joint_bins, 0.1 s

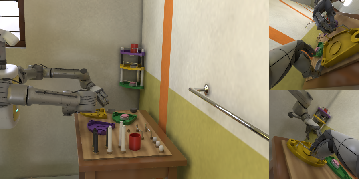R joints 84 9 -96 102 -1 -61 103, 517 318 65, 37 40 -84, 60 59 54, 1, tips 17 42 135, 26 59 136, 7 60 135, -11 46 60. L joints 23 83 -23 97 143 -43 -91, 625 424 63, 52 -29 -80, -21 87 -46, 64, tips 12 -11 134, 26 -91 136, 7 -90 136, -11 -43 72. Torso joints 556. Base. Camera 364 -1765 663, 20 95 -22, 98 -20 3

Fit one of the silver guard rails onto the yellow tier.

128 128 128 128 128 128 128 0 128 122 130 129 131 130 128 130 129 128 128 128 128 128 128 128 128 128 128 157 128 128 128 128 128 128 128 128 128 128 128 128 128 128 128 128
